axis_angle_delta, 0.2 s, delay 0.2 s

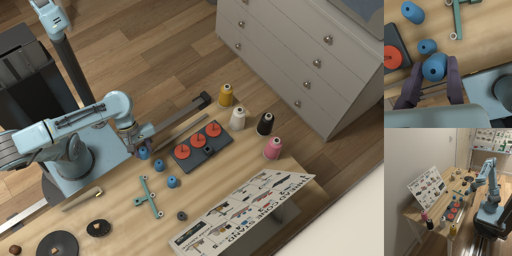R 341 192 111, 51 -10 -85, -18 -98 1, 34. Base. Camera 846 40 1228, -37 28 -88, 61 79 -1

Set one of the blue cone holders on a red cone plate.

position: 3.5 8.5 1.9; rotation: -0.01 -0.04 1.00 6.9; gripper: 0.0
base: 0.0 0.0 0.0
